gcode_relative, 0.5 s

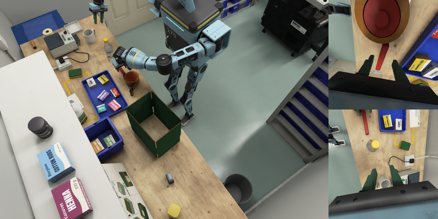R 434 -416 312, 34 9 -94, 94 0 34, 36. L 468 -156 88, -3 -28 -96, 100 -8 -1, 52. Base. Camera 881 889 1398, -29 -39 -87, -78 63 -2

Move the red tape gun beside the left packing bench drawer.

T2 G91 G1 X-1.6 Y-11.3 Z-69.4 A0.0 B0.0 C-1.0 S51.7
